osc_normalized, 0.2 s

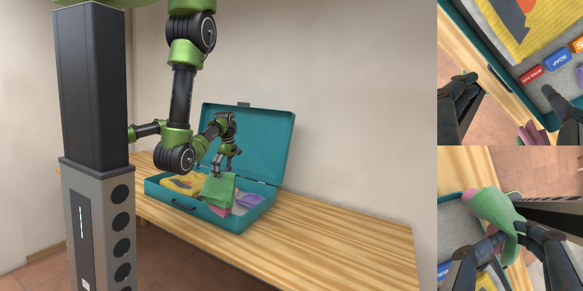R 299 -204 275, -41 0 -91, -89 21 40, 5, tips 0 -10 142, 12 12 145, -12 12 145. L 388 57 228, 1 0 -100, 73 -68 1, 99, tips 0 59 146, 12 -57 146, -12 -57 146. Base. Camera -544 -746 636, 81 54 -23, 56 -83 6

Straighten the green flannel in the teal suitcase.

[0.012, 0.000, -0.003, 0.000, 0.000, 0.000, 1.00, 0.000, 0.007, 0.000, 0.000, 0.000, 0.000, 0.000, 0.000, 0.000, 0.011, 0.000, -0.004, 0.000, 0.000, 0.000, -0.59, 0.000, 0.000, 0.000, 0.000, 0.000, 0.000, 0.000, 0.000, 0.000, -0.065, 0.000, 0.000]
